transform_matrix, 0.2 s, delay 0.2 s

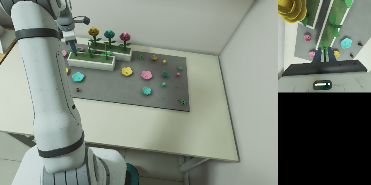R 628 201 113, 0 0 -100, -90 -43 0, 21. Base. Camera 13 -130 738, 54 -2 -84, 9 -99 8
matrix: 0.429 -0.903 -0.002 0.628 -0.903 -0.430 0.003 0.201 -0.003 0.001 -1.000 0.113; gripper: 0.021
base: 0.000 0.000 0.000

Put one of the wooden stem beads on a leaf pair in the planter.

matrix: 0.429 -0.903 -0.001 0.627 -0.903 -0.429 0.003 0.200 -0.003 -0.001 -1.000 0.150
